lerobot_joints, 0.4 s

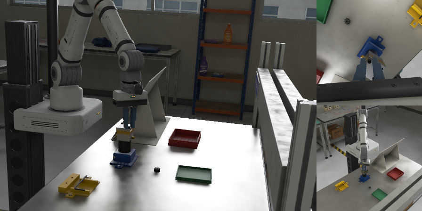R joints 40 25 109 0 46 -168, 440 -321 948, 0 0 -100, -79 -61 0, 14. Torso joints 479. Base. Camera 761 -1538 1349, -17 95 -25, 98 19 5
{"j1.pos": 40.2, "j2.pos": 24.7, "j3.pos": 108.6, "j4.pos": 0.1, "j5.pos": 46.5, "j6.pos": -168.0, "grip.pos": 13, "t1.pos": 479.2, "forward.pos": 0.0, "left.pos": 0.0, "turn_left.pos": 0.0}

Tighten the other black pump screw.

{"j1.pos": 40.2, "j2.pos": 24.4, "j3.pos": 108.8, "j4.pos": 0.1, "j5.pos": 46.5, "j6.pos": -168.1, "grip.pos": 0, "t1.pos": 479.2, "forward.pos": 0.0, "left.pos": 0.0, "turn_left.pos": 0.0}
